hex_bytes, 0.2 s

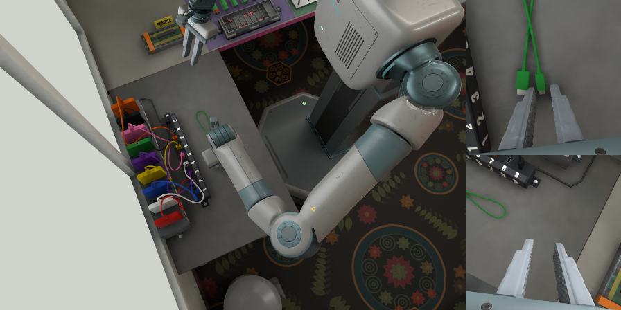R -143 1057 664, -25 94 -24, -69 0 72, 30. L -28 1213 337, 1 100 0, 89 0 46, 21. Base. Camera 1226, 0 96 29, 100 0 0

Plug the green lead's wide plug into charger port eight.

800800800800800800C4880E8037FA800800800D52800800800
